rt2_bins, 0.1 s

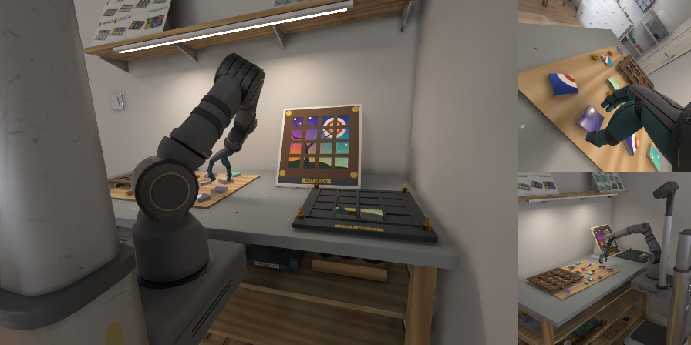R 479 128 61, -1 -1 -100, -2 100 -1, 49, tips 12 8 104, 17 70 105, 3 70 105. Base. Camera -298 -327 273, 91 36 -22, 35 -93 -6

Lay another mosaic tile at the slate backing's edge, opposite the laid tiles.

0 128 129 128 128 128 128 99 128 128 128 128 128 128 128 128 128 128 128 128
